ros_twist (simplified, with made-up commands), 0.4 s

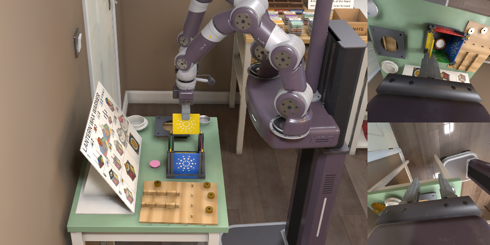R 346 -348 103, 0 0 -100, -100 9 0, 48. L 384 9 192, -1 0 -100, 9 100 0, 2. Base. Camera 552 1551 1213, -9 -82 -56, -100 9 1

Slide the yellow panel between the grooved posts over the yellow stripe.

right_twist: {linear: {x: 0.000, y: 0.000, z: 0.000}, angular: {x: 0.00, y: 0.00, z: 0.00}}
right_gripper: {position: 0.048}
left_twist: {linear: {x: -0.001, y: 0.000, z: -0.016}, angular: {x: 0.00, y: 0.00, z: 0.00}}
left_gripper: {position: 0.000}
cmd_vel: {linear: {x: 0.000, y: 0.000}, angular: {z: 0.000}}
